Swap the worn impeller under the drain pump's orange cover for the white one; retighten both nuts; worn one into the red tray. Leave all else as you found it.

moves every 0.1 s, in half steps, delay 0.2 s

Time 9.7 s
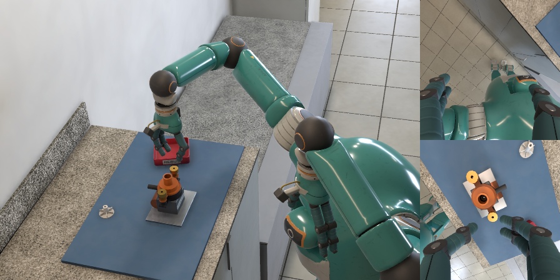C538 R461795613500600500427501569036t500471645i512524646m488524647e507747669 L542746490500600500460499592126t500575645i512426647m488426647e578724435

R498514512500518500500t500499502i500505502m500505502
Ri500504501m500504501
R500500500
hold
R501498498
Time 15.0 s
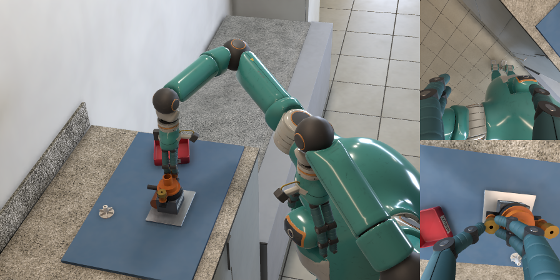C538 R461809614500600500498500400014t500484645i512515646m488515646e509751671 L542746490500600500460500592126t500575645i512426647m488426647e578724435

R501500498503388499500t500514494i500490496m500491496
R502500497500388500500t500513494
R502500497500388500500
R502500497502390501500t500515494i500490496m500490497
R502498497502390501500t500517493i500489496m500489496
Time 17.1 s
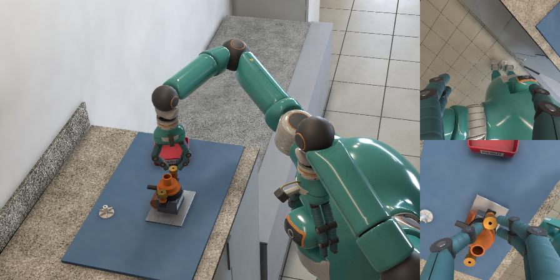C538 R461806614500600500599500512023t500479645i512520646m488519646e509751671 L542746490500600500460499592126t500575645i512426647m488426647e578724435

R501500503500614500500
R502500501500612500500
R500500500500612500500
R500500500498614499500
R502500501497614501500
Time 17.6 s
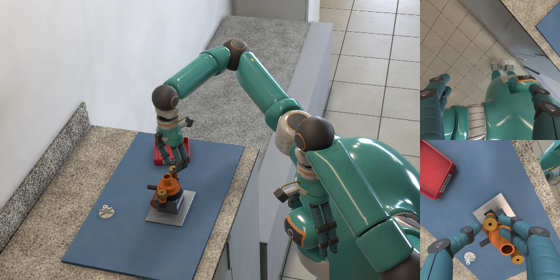C538 R461806614500600500559500419028t500477645i512522646m488522646e509751671 L542746490500600500460500592126t500575645i512426647m488426647e578724435

R502500501500614500500
R502500501500614500500
R501500498500614500500
R501500498498612499500
R501500498498612499500
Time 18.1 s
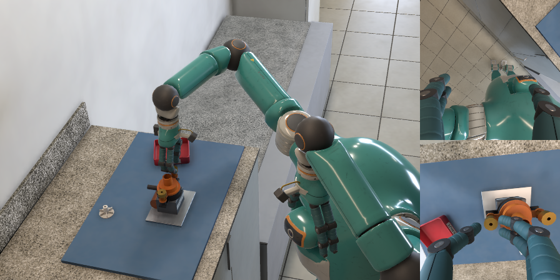C538 R461806614500600500459500409028t500477645i512522646m488522646e509751671 L542746490500600500460500592126t500575645i512426647m488426647e578724435

R503500499500614500500
R501500498500614500500
R499500497499614502500
R501500498497614501500
R500500500498612499500
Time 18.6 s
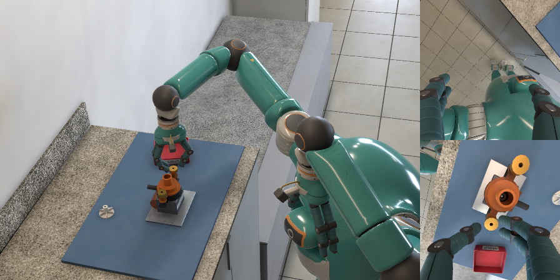C538 R461806614500600500400500491028t500477645i512522646m488522646e509751671 L542746490500600500460500592126t500575645i512426647m488426647e578724435

R498500499498612499500
R498500499500614500500
R498502499500614500500
R498506499500614500500
R498508499498606499500
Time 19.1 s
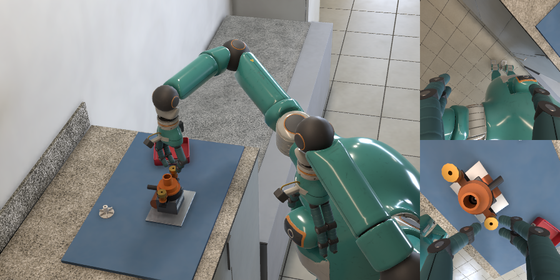C538 R461806614500600500443500582028t500477645i512522646m488522646e509751671 L542746490500600500460500592126t500575645i512426647m488426647e578724435

R500506500500566500500
R500502500500524500500
hold
hold
R502506501t500503500i500496500m500497500
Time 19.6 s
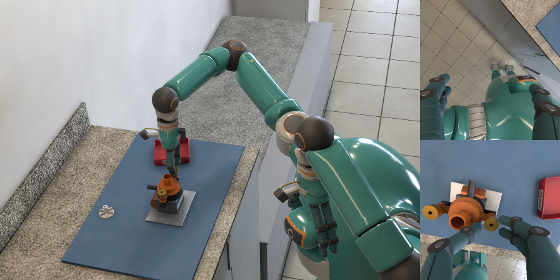C538 R461808613500600500501500600028t500477645i512522646m488522646e508751671 L542746490500600500460500592126t500575645i512426647m488426647e578724435

R501510503t500504500m500496500
R501508503500490500500i500496500
R502502501500474500500t500504500i500495500m500496500
R503500499500440500500t500504500m500496500
R502500501502408501500t500503499i500497499m500498500
R502500501502392501500t500511495i500491496m500493497
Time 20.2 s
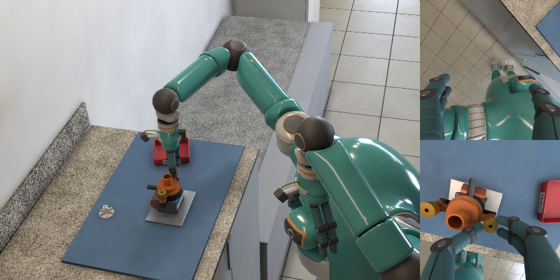C538 R461809614500600500492500600020t500481645i512518647m488518646e509751671 L542746490500600500460500592126t500575645i512426647m488426647e578724435

R502500501500390500500t500512495i500489496m500492497
R502500501500388500500t500512495
R502498501500388500500t500513495i500487496m500491497
R502498501500388500500t500516493i500485494m500489496
R500498500502388501500t500516493i500484494m500488496
